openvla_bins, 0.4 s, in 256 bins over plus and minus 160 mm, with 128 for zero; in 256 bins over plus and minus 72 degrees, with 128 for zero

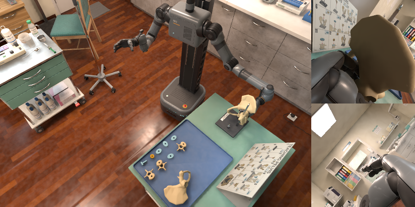R -220 -380 1479, -6 71 -70, -99 -15 -7, 96, tips 17 -13 122, 29 106 123, 6 107 125, -18 107 121. L 602 36 1512, -95 12 30, 9 -80 59, 45, tips 18 -10 124, 25 -65 125, 6 -76 125, -16 -84 121. Base. Camera 1389, -3 -57 -82

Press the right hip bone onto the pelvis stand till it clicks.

128 128 128 128 128 128 255 128 128 128 128 128 128 128 128 128 128 128 128 128 131 132 128 128 128 80 128 128 128 128 128 128 128 128 128 128 128 128 128 128 128
